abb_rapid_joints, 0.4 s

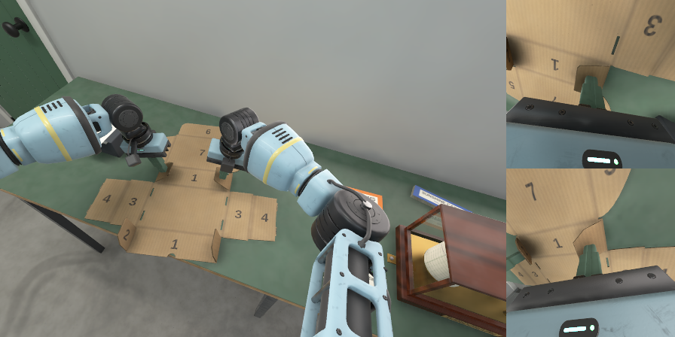R joints 77 28 -73 75 76 -80 -132, 546 -144 910, 2 21 -98, -9 -97 -21, 0. L joints 84 11 -84 57 85 -75 39, 563 40 905, -2 -22 -98, 8 97 -22, 0. Torso joints 504. Base. Camera 138 -201 1500, 59 -4 -80, 2 -100 6
T_ROB_R: MoveAbsJ [76.8,27.6,-73.1,74.7,76.3,-80.0,-131.6], vmax, fine, tool0;
T_ROB_R: g_MoveTo 0.0;
T_ROB_L: MoveAbsJ [84.0,10.7,-84.2,56.7,84.6,-75.2,39.4], vmax, fine, tool0;
T_ROB_L: g_MoveTo 0.0;
Set_torso [504.2];
Set_base [0.0,0.0,0.0];

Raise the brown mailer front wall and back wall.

T_ROB_R: MoveAbsJ [84.2,20.5,-75.3,60.6,78.9,-93.6,-136.4], vmax, fine, tool0;
T_ROB_R: g_MoveTo 36.0;
T_ROB_L: MoveAbsJ [88.3,19.7,-88.4,80.6,75.9,-75.7,56.7], vmax, fine, tool0;
T_ROB_L: g_MoveTo 0.4;
Set_torso [505.2];
Set_base [-0.1,0.0,0.0];
